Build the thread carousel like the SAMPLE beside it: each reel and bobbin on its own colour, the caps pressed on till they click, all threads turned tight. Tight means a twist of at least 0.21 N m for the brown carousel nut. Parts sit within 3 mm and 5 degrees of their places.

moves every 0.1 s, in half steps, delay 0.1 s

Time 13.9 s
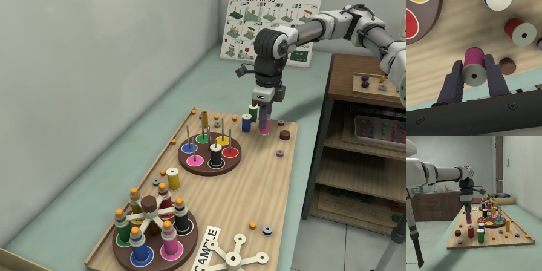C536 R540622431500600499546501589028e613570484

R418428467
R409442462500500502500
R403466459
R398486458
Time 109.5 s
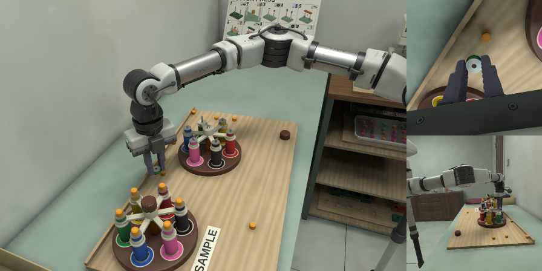C536 R467630395500600499586501551020e546569441

R547434564
R554448571
R560470580
R563490584
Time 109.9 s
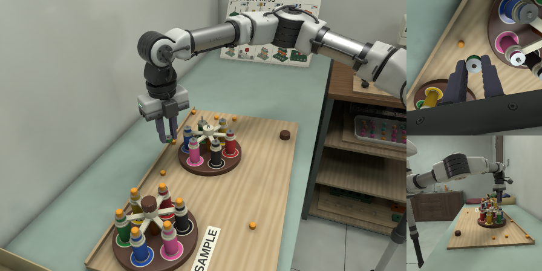C536 R477615408500600499586501551020e556561452

R563500586
R563502584
R557502575
R546504562
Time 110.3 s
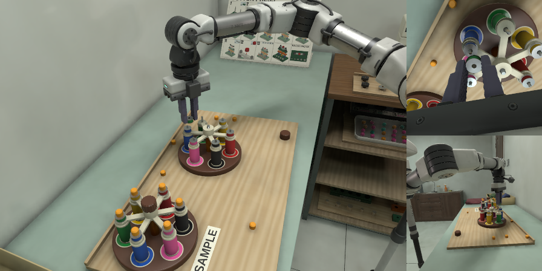C536 R490614426500600499586501551020e571560466

R530508539502500498500
R514508518
R503506504
R500502502
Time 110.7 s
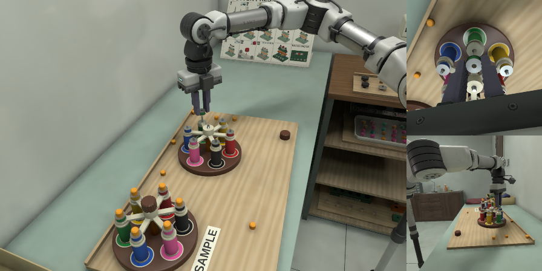C536 R496615435500600499586500551020e579560471

hold
hold
hold
R498502502
R498506502
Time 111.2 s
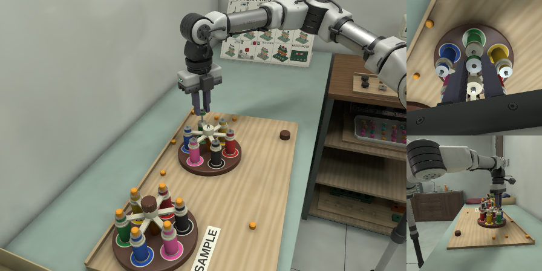C536 R497615435501600499586500551020e579561471

R498512502
R500516502
R500518502
R500518502
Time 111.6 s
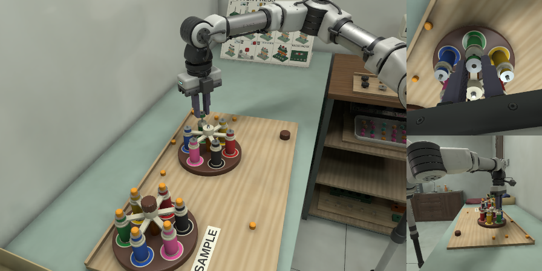C536 R496618435501600499586500551020e579562471

R500518500
R500518500
R500514500
R500510500500500500514
